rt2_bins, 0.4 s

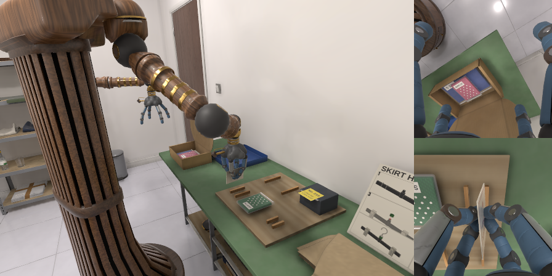R 443 -443 120, 1 2 -100, 94 33 1, 6, tips 0 -12 179, 12 1 179, 1 13 178, -10 0 180. L 606 376 298, 0 0 -100, 22 97 0, 195, tips 0 110 179, 110 0 179, 0 -110 179, -110 0 179. Base. Camera -478 -1097 710, 71 63 -32, 64 -76 -8

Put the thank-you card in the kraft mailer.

0 157 199 131 146 119 129 255 128 128 128 129 128 129 128 128 128 128 128 128 128 128 128 128 128 128 0 128 128 128 128 128 128 128 128 128 128 128 128 128 128 128
